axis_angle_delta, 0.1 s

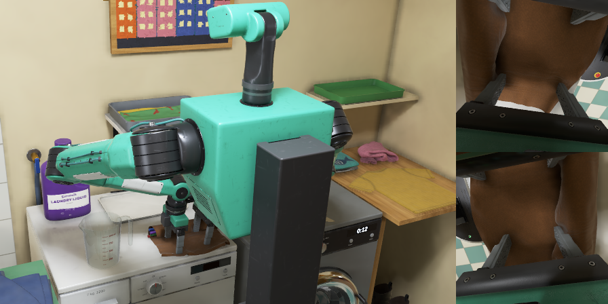R 443 -68 16, 4 13 -99, 100 0 4, 75. L 438 40 16, 6 3 -100, -100 2 -5, 88. Base. Camera -1005 691 991, 80 -47 -38, -49 -87 5

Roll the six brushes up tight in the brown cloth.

right position: 0.1 -0.1 -0.3; rotation: -0.02 -1.00 -0.05 0.5; gripper: 7.5
left position: 0.1 0.0 -0.3; rotation: 0.12 -0.97 0.20 0.5
